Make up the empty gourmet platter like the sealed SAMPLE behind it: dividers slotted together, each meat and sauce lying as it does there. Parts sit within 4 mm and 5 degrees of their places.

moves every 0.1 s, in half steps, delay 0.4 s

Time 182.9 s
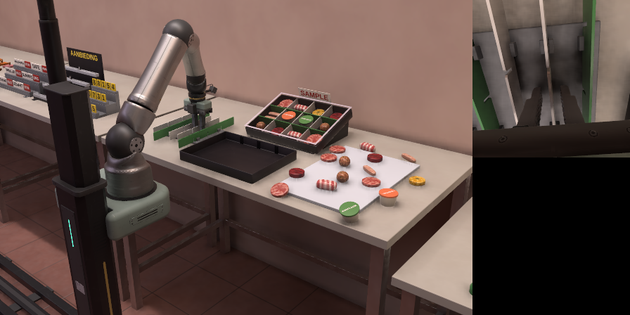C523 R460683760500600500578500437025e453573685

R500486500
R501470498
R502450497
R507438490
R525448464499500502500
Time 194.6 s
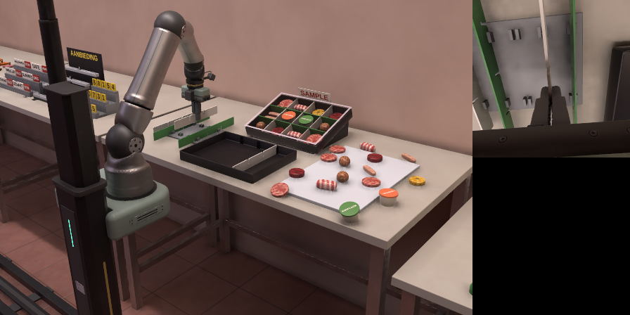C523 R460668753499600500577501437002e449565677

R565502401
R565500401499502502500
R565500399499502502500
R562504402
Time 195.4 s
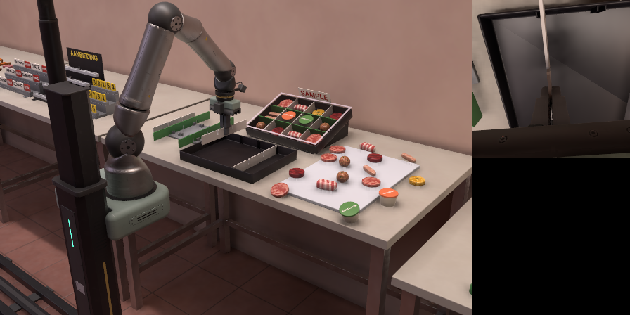C523 R489668708497600498576501435002e448556651

R506512492
hold
hold
hold
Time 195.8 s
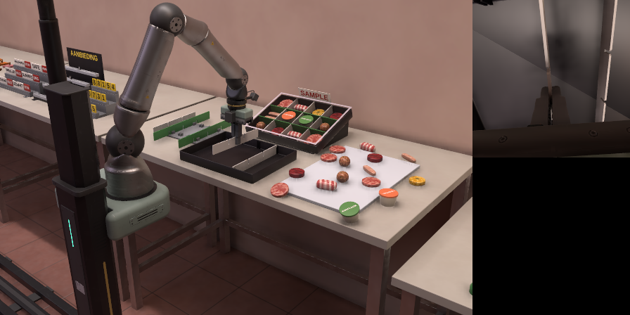C523 R498672695497600497576500435002e450556646

R499500502
R500502503
R500506503500498500500
R502510501
R500512500
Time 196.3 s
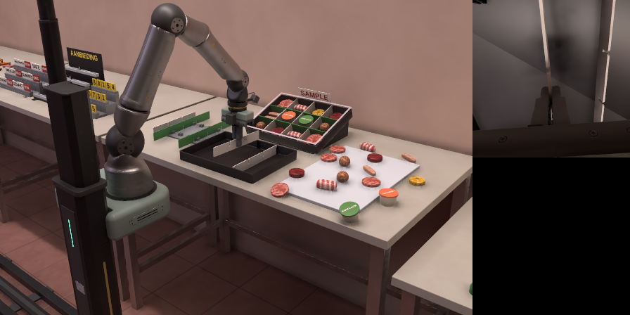C523 R498673694497600497576500435002e451556646

R502510501
R502510504e514506498
R504510505
R503510502
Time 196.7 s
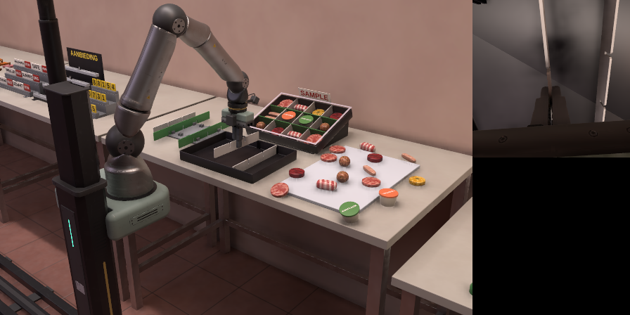C523 R498674695497600497576500435002e452556647

R500510503501500498500
R500510503504500498500
R500510500504500498500
R500510500502500497500
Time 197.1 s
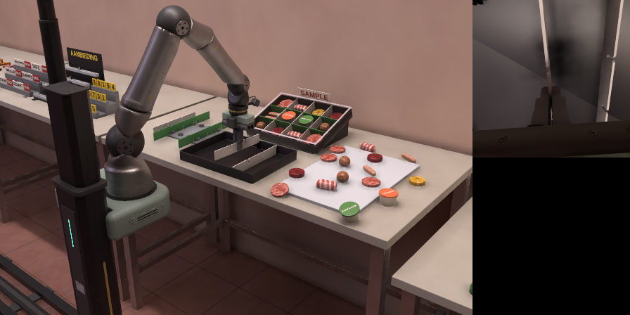C523 R499677695497600497576500435002e455558647

R498512499502500497500
R498512499
R500512500
R500510500
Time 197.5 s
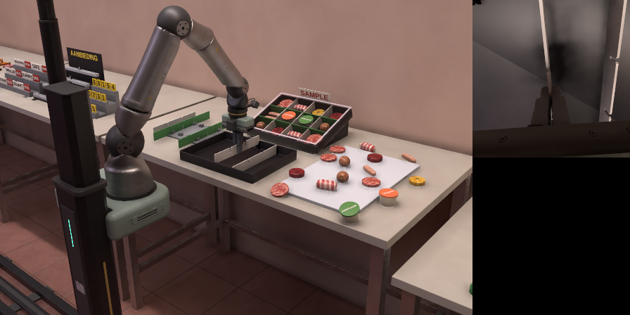C523 R499679695499600499576500435002e455558647

R500510500
R500510500
R500512500
R500510500
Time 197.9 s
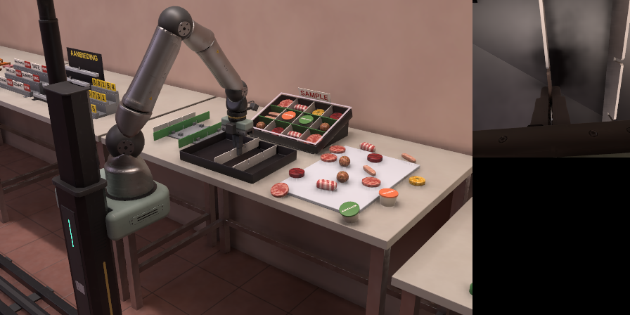C523 R498681695500600500576500435002e456558647

hold
hold
R500500500
hold
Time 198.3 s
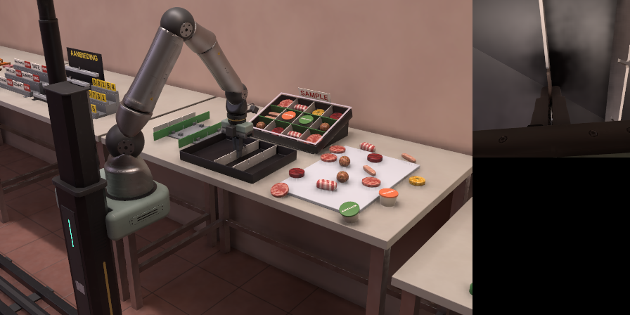C523 R498684695500600500576500435002e458559648

hold
hold
R500500500500500500522
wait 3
R500496500
R500486500
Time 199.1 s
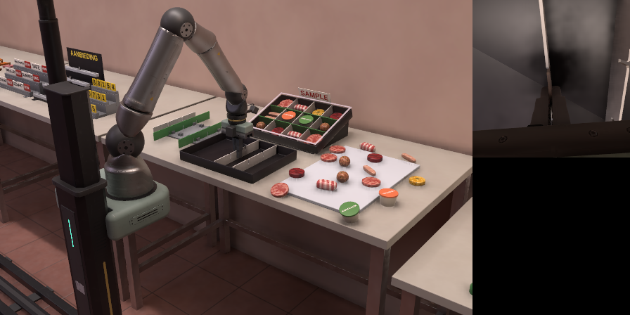C523 R498684695500600500576500435007e458559648

R500470500
R497446505
R487434518
R465442546
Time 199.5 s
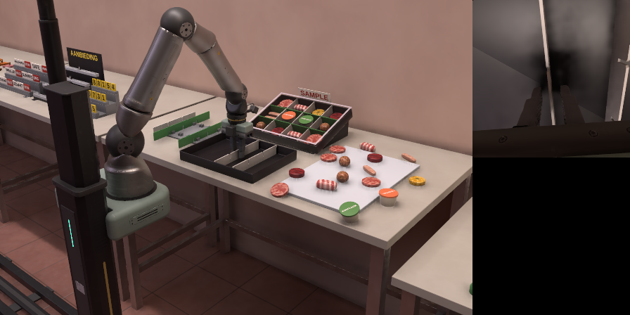C523 R498683695500600500576500435024e457559648

R445460574
R431478591
R427492596
R428500598500498500500
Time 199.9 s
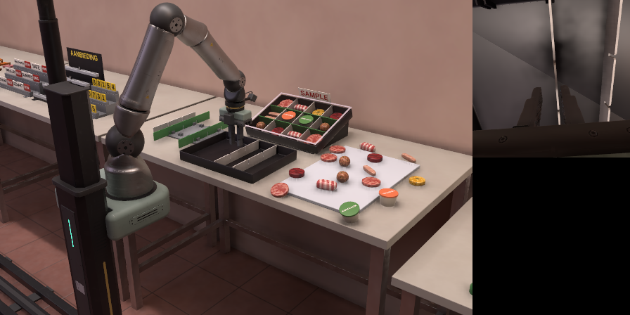C523 R496671698500600500576500435024e451556646

R426500597
R426500597
R426500597e509520553
R426500597502498501500
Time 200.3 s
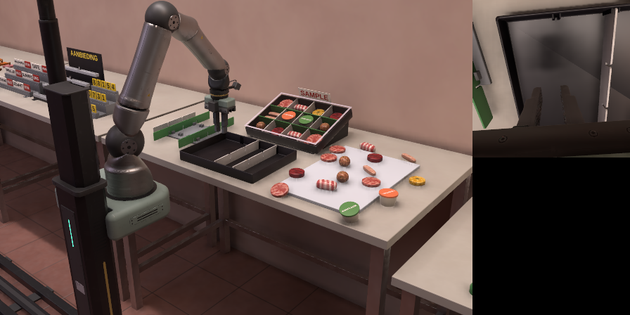C523 R481667718500600499576500435024e446555652

R428500598
R425500599
R425502599
R426500597
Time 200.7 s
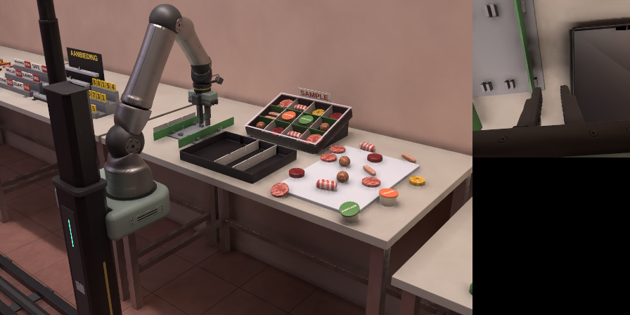C523 R465667739500600499577500436024e447559664

R430500595
R437500585
R445502571
R462500549
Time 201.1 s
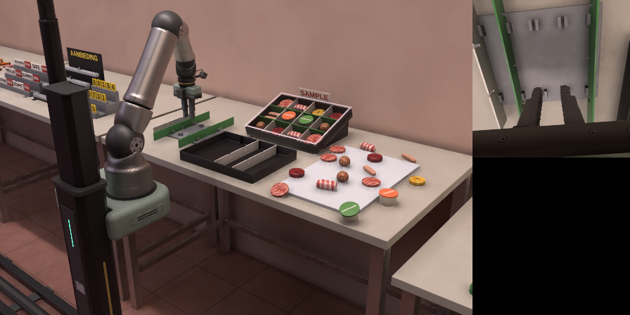C523 R449667761500600499577500437024e446565679

R479500529e498518520
R492500511
hold
hold
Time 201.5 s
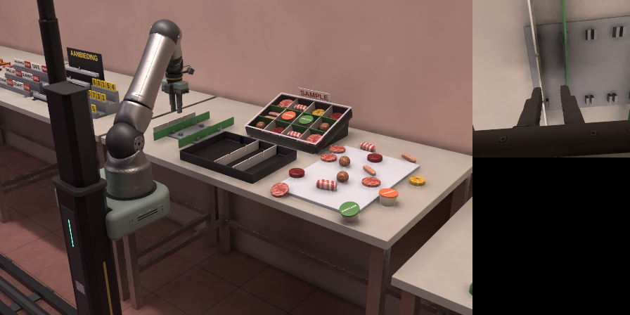C523 R435667778500600499577500437024e442574694

R500500500500498500500
hold
hold
R503514500
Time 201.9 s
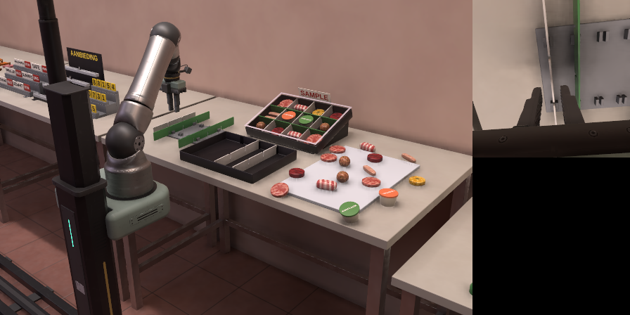C523 R434667781500600500577500437024e441577697

R503530500
R500552500
R498566499
R500558500
